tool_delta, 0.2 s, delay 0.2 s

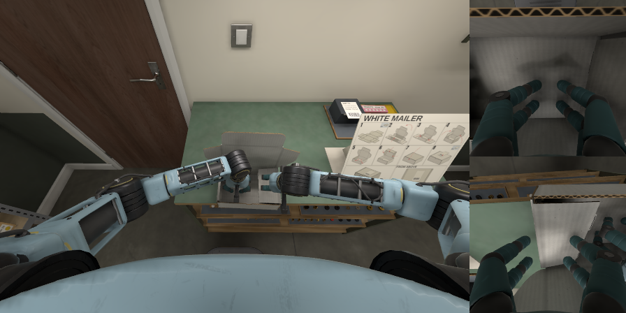R 154 601 256, 2 93 37, -100 0 5, 58, tips 19 -33 131, 19 41 131, -19 33 131, -19 -33 131. L 9 673 272, -1 100 8, -100 -1 6, 21, tips 18 21 129, 19 -17 129, -19 -21 131, -19 21 130. Base. Head 0 58. Camera 1540, 0 85 53, 100 0 0

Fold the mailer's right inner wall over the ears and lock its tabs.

R507502525499526500492t500500500i500492500m500500500r500500500 L501500509501499499504t500501501i500496501m500501500r500499500 B500500500 E500500
